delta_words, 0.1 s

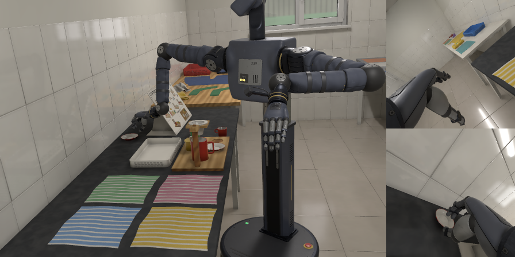R -371 620 2007, -39 89 23, -76 -45 46, 27, tips 15 26 124, 24 68 125, 6 68 125, -10 40 67, -21 39 60. L 208 423 1086, -8 97 -24, 30 26 92, 96, tips 15 12 123, 21 -104 125, 4 -106 126, -13 -106 122, -28 -104 102. Base. Camera 706, -3 31 95, 100 8 0

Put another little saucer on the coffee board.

R left 6 down 17 away 27 tipnear 1 cw 2 tipright 1 open 1t500500500i500500500m500499500r500500500l500500500 L right 0 close 1t500500500i500498500m500500500r500501500l500499499
